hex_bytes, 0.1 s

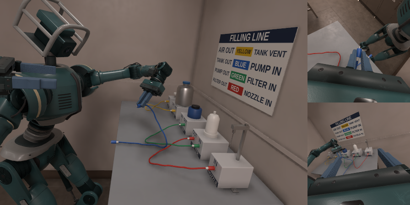R -230 90 433, 89 7 46, 45 8 -89, 110. L -32 259 827, -46 73 -50, -73 1 68, 14. Base. Camera 495, 3 29 96, 100 -10 0

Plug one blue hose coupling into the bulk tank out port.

80080080080080080000088880E71C8A180C75CFF2800800800
